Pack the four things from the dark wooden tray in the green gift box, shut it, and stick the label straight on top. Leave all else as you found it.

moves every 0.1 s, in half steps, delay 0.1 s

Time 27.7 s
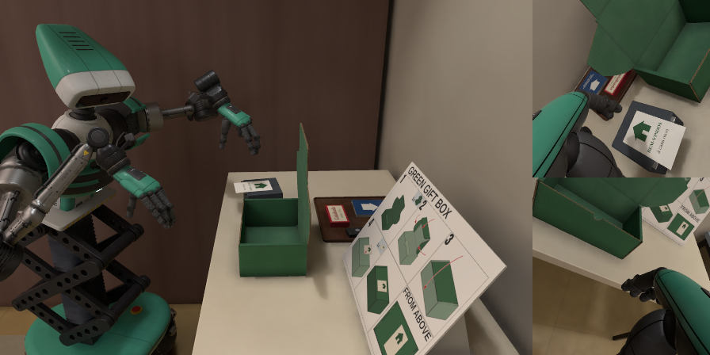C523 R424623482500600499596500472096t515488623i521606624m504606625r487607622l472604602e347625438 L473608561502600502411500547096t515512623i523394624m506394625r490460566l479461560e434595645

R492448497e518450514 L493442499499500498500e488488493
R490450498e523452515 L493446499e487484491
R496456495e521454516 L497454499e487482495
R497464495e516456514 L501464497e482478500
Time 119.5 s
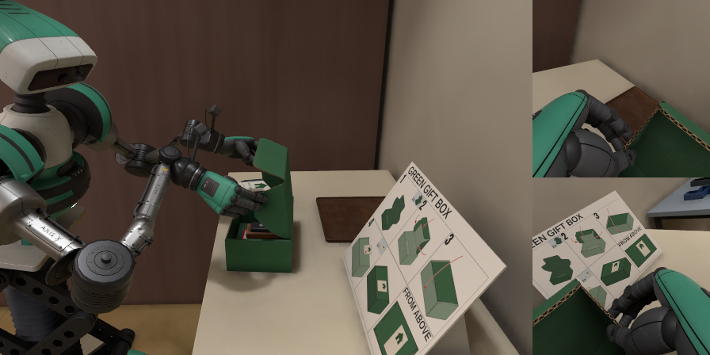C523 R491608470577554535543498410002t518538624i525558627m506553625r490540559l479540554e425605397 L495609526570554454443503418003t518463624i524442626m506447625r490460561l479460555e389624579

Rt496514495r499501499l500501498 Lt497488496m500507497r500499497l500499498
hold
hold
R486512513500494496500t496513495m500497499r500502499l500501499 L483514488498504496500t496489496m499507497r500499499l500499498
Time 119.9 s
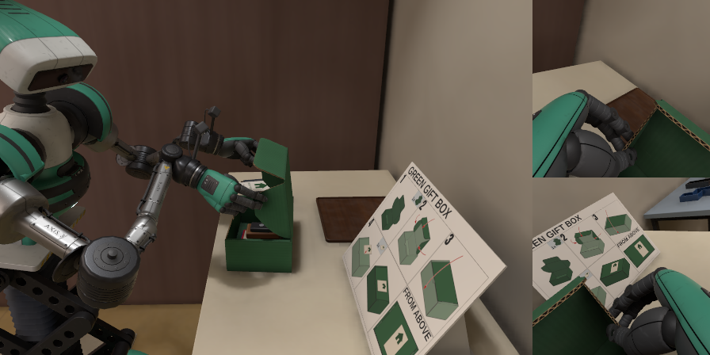C523 R491608471577554533541497409003t518539624i524559627m506554625r490541557l478541551e425606399 L495609525571554455445503416004t518463624i524442627m507447626r490459558l478460553e390625578

R475524517500494491500 L471526485498504492500
R466534517501492488500 L463538487497506490500
R466540512501490488500e474538493 L465542492498508487500t496489496r499499499
R469544509499490489500e466548490 L469548495499510489500
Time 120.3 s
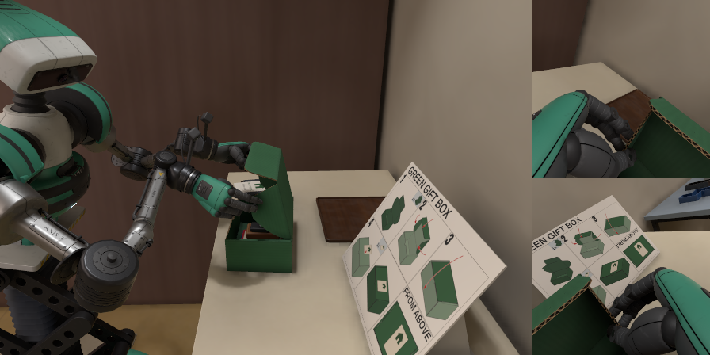C523 R487611472580550533541495409004t516538624i524560627m506555626r490543556l478542551e424608399 L491612525574550456446506416005t517463624i525440627m506446626r490458557l478459551e384626579

R470546508497488490500e462550490 L471550496499512489500
R473548509497488490500e460544486 L474552497499512489500e454494516
R476550505497486490500e456540483 L477554498501512488500
R480548505497486490500e455536482 L479552499502514490500
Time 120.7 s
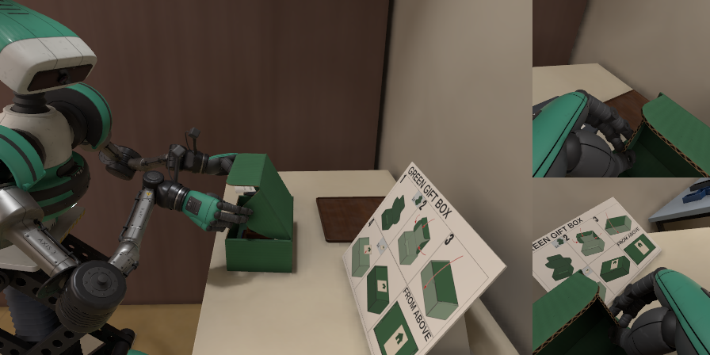C523 R482619472583543536544490411005t515538624i525561627m506555626r490543556l478542551e417618397 L485620526577543453444511418006t516464624i525440627m506447626r490458556l478459551e371627583

R482546504497486490500e461532483 L484550499501514493500i497513495m500506497r500499500
R489530505e475518490 L490534498
L494520496500508500500
Rt501513496i497483495m500496498
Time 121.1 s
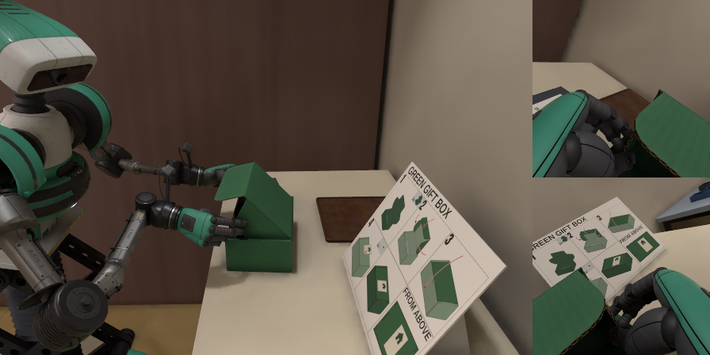C523 R479626472584537539547485413006t514537624i525562627m506556626r490543556l478542551e408624393 L482627526577538449441515421007t515465625i524440627m507446626r490457556l478459551e363625584

hold
Rt501510497i498487496m500497499 Lt500490497i498510497m499504498
Rt500504499i499496499m500499500 Lt500497499i500504499m500502499
R499502507t499500500i499501500m500501501e495506503 L497506495t500501500i500499500m500499500
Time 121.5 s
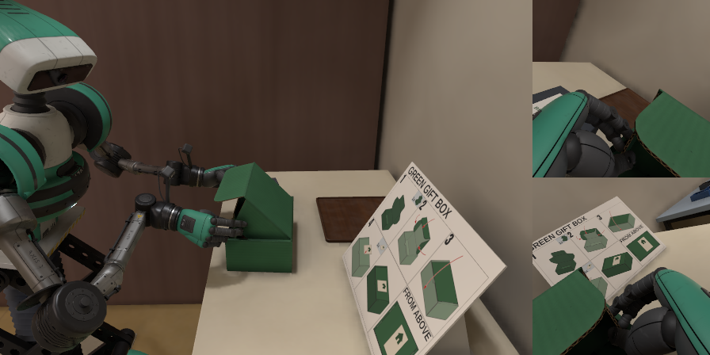C523 R479626472584537539547485413007t514537625i525562628m506555625r490543556l478542551e408624393 L482627526577537449440516421007t515465625i524439627m507446626r490457556l478459551e363625585

R499500507t499500499i499501499m500502500e489512505 Lt500501500i500499500
Rt499499499i500502499m500503500e491510504 L496502497t499502500i499498500m500498500
R499500503t499498500i500502500m500504500 L497502499t499502500i500498500m500497500
R496498497t500495500i499503500m500507500r500499501l500499501 L496500502t499505500i500496499m500493500r500501501l500501501
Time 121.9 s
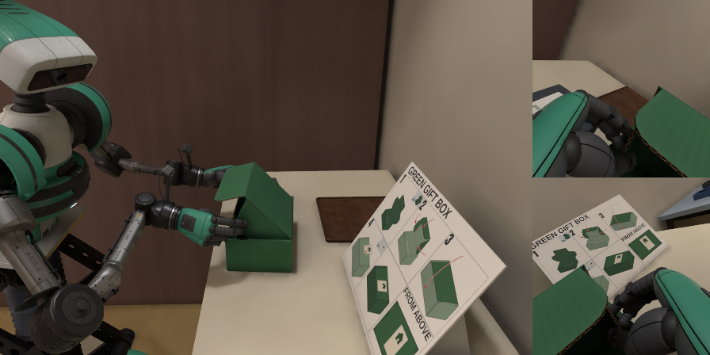C523 R479626473583538541549485414011t514535624i525565627m506557626r490543556l478542551e406626394 L482627526576538448439515422012t515467625i524436627m507445626r490457556l478459551e363625585

R482488486t500490500i499506499m500511500r500499502l501497503 L486490516500500500500t500510500i500491499m500486500r500500503
R468478471t501486500i499512498m500514500r500498506l500499504 L471480532t500514500i500486498m500483500r500502506l500501504
R460468459t501483500i499515497m500516500r500499504l501498504 L464472544503502501500t500516499i499483497m500482499r500501503
R466462452499502498500t501484500i499514498m500516499r500499507l501499505 L469472551505506502500t500513500i499488499m500487500r500503504l501501506
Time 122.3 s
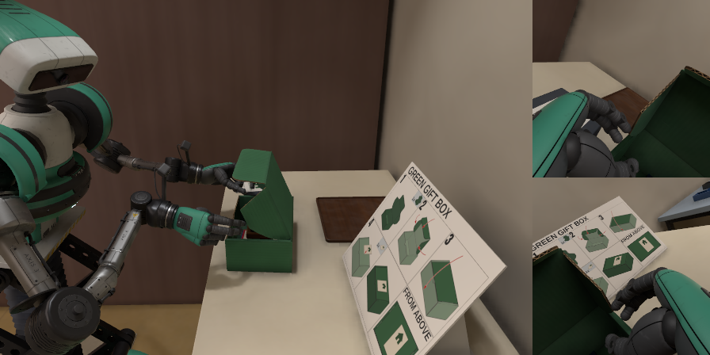C523 R475623469583538541550485414036t514523625i524575626m506571626r490541560l478540554e404625389 L479624530576538447439515422038t515480625i524424625m507428626r490459561l478460553e359618591

R496448442496504500500i500507500 L496480555519520506500t500507500i500496501r500502503
R533434435489506501500r500499503l500501503e517456461 L524492555530534512500i500501501m499497500r500501503l501501504
R561420446480502505500i501499501r500500501l500500502e537446475 L550502543537540511500r500500502e564388549
R569416464472498511500i500499500r500500501e549444492 L562512528537538508500e574442520
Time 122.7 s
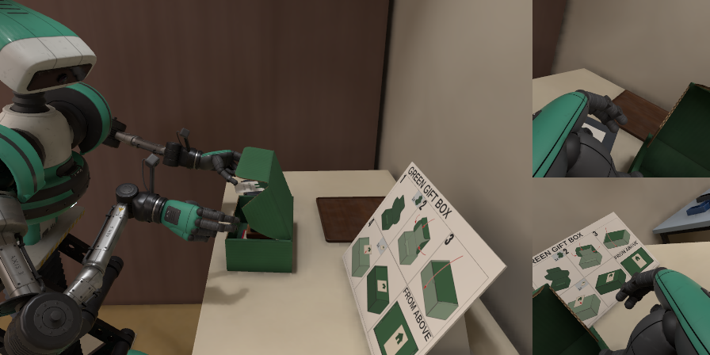C523 R475613459583540538548482414060t515510625i523586625m506584625r490540565l479539558e403620382 L479621538567548443428521434057t515489625i524416625m507418626r490461564l478461558e359601601

R566410490466492517500e562444514 L567516514538538504500r500499501e579496497
R559408516462486518500e571440532 L571516499537540502500r500499501e585524483
R548412539460482519500e575440548 L569518486534542501500e592530475
R533426559460478519500e571440559 L565518477531542500500e598516473
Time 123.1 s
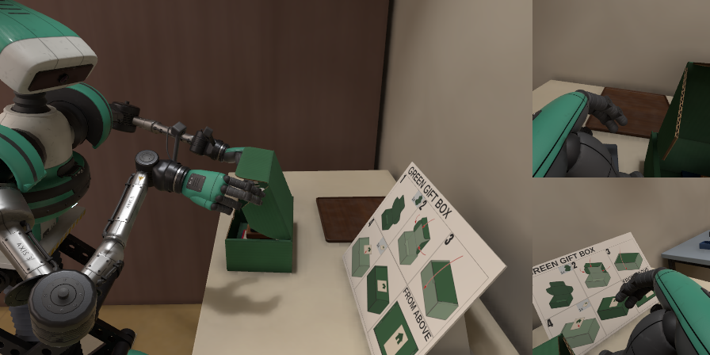C523 R490593456575559531557468424060t515509625i523585625m506585625r490540566l479539560e419605386 L495626541545567441411531467057t515489625i523417625m506418625r490460566l479461559e376594602

R520440577460474519500e567432565 L558522474529540499500
R506454590461474521500e560434573 L550526471529540499500
R498466601464472522500e550440585 L545532469531542500500
R490478612465472524500e542448595 L536536465534546501500
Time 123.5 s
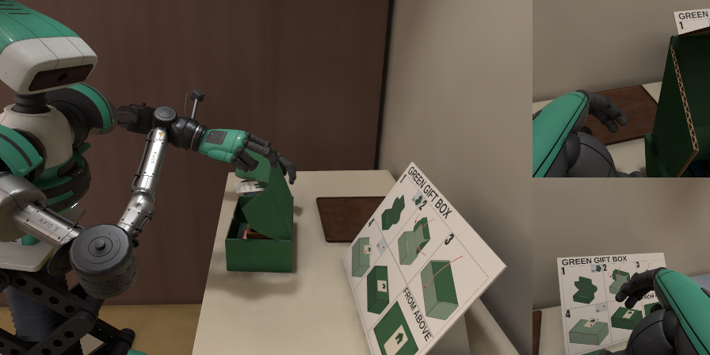C523 R494583469561575526572460443060t515509625i523585625m506585625r490540566l479539560e429595396 L506630538531577444406534495057t515489625i523417625m506418625r490460566l479461560e388593599

R482492622464470526500e534444601 L526542461534548501500
R476508629462468527500e526422599 L515544462533548499500
R474520630460468528500e514406598 L505536469530540497500
R477526613462474527500e502428597 L498524477522528496500
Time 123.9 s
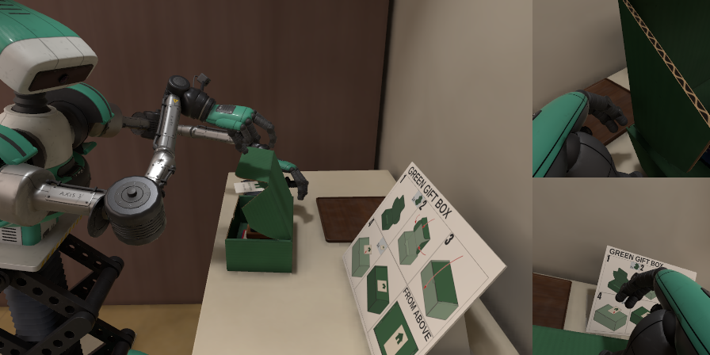C523 R490581494541590515589465470060t515509625i523585625m506585625r490540566l479539560e437581416 L512639531514589456411530533057t515489625i523417625m506418625r490460566l479461560e402598590

R480530587470480521500e495462585 L495512489512514497500
R489528559480484514500e493482559
R495518527489492505500e495490527 L496500500
hold
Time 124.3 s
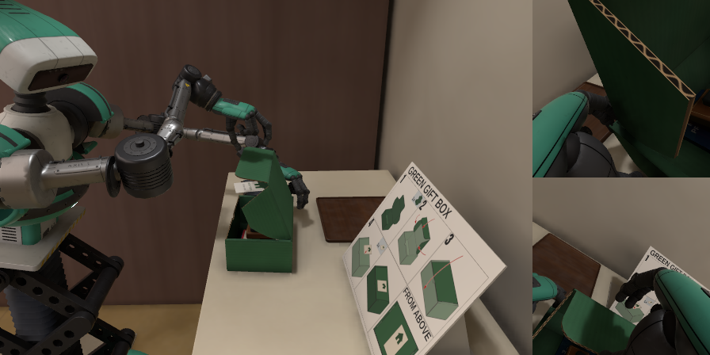C523 R486586512525597499597475492060t515509625i523585625m506585625r490540566l479539560e436569433 L512642529510592463417528548057t515489625i523417625m506418625r490460566l479461560e405599587

hold
hold
hold
hold
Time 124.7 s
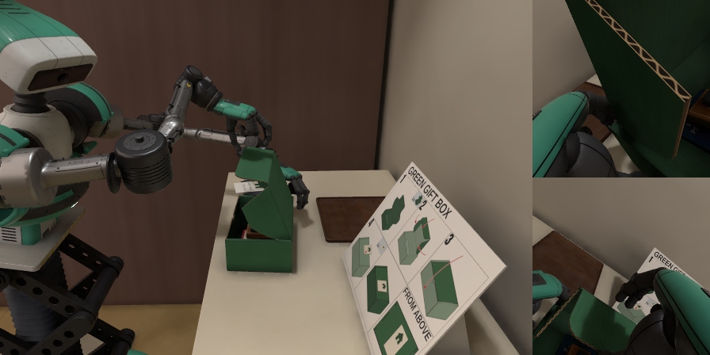C523 R486587513525597498597475493060t515509625i523585625m506585625r490540566l479539560e436569433 L511642529510592463417528548057t515489625i523417625m506418625r490460566l479461560e405599587

L497500499
R497502499 L497498499
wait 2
L497500499
hold
R511496499e499492503 L489500501
